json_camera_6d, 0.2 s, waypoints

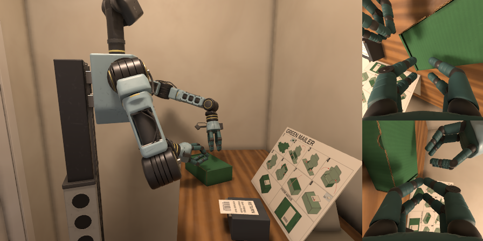R 102 158 975, 88 22 42, 27 -96 -6, 0, tips 19 -5 130, 19 9 130, -19 7 131, -19 -6 130. L 169 136 1064, 7 97 -23, 1 23 97, 22, tips 18 19 131, 19 -19 131, -19 -19 131, -19 19 131. Base. Camera 1260, -1 -98 -19
{"right": {"position": [0.102, 0.158, 0.975], "rotation": [-0.388, -0.167, 0.906, 0.266, -0.962, -0.063], "gripper": 0.000, "thumb": [0.019, -0.005, 0.130], "index": [0.019, 0.009, 0.130], "middle": [-0.019, 0.007, 0.131], "ring": [-0.019, -0.006, 0.130]}, "left": {"position": [0.169, 0.136, 1.064], "rotation": [-0.997, 0.074, -0.005, 0.012, 0.233, 0.972], "gripper": 0.022, "thumb": [0.018, 0.019, 0.131], "index": [0.019, -0.019, 0.131], "middle": [-0.019, -0.019, 0.131], "ring": [-0.019, 0.019, 0.131]}, "base": [0.000, 0.000, 0.000]}

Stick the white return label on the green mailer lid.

{"right": {"position": [0.086, 0.157, 1.036], "rotation": [-0.402, -0.166, 0.901, 0.299, -0.953, -0.043], "gripper": 0.000, "thumb": [0.019, -0.003, 0.129], "index": [0.019, 0.007, 0.129], "middle": [-0.019, 0.003, 0.129], "ring": [-0.019, -0.003, 0.129]}, "left": {"position": [0.171, 0.138, 1.060], "rotation": [-0.996, 0.078, 0.033, 0.052, 0.255, 0.966], "gripper": 0.022, "thumb": [0.018, 0.019, 0.131], "index": [0.019, -0.019, 0.131], "middle": [-0.019, -0.020, 0.131], "ring": [-0.019, 0.019, 0.131]}, "base": [0.000, 0.000, 0.000]}
